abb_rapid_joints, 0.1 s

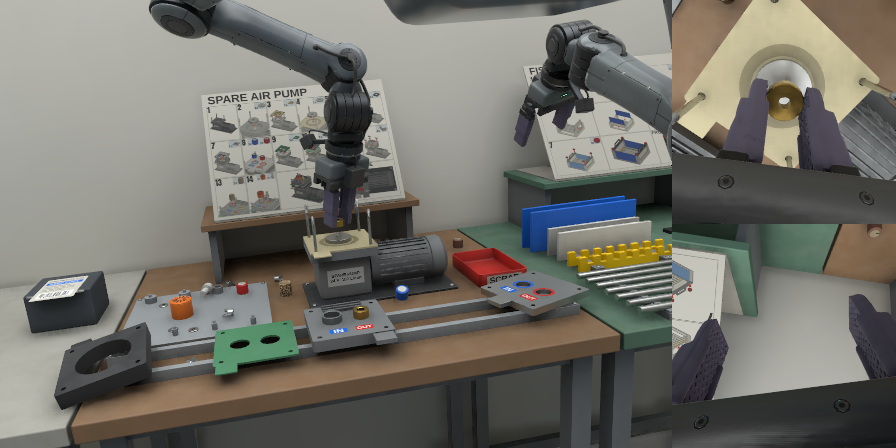R joints -19 2 4 137 -2 -81 -15, 416 -288 1135, 60 -8 -79, -17 96 -23, 94. L joints 79 30 -116 114 -70 -34 21, 381 164 1014, 22 12 -97, 46 -89 -1, 27. Torso joints 644. Base. Camera -651 367 1268, 95 -18 -24, -21 -97 -9
T_ROB_R: MoveAbsJ [-19.1,2.3,4.4,137.4,-1.6,-81.1,-15.0], vmax, fine, tool0;
T_ROB_R: g_MoveTo 94.0;
T_ROB_L: MoveAbsJ [79.3,29.7,-116.2,113.6,-69.9,-34.2,21.4], vmax, fine, tool0;
T_ROB_L: g_MoveTo 26.6;
Set_torso [644.1];
Set_base [0.0,0.0,0.0];

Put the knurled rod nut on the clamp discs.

T_ROB_R: MoveAbsJ [-19.1,2.1,4.5,137.4,-1.6,-81.2,-15.2], vmax, fine, tool0;
T_ROB_L: MoveAbsJ [78.8,29.8,-116.4,112.9,-69.1,-34.3,20.6], vmax, fine, tool0;
T_ROB_L: g_MoveTo 20.8;
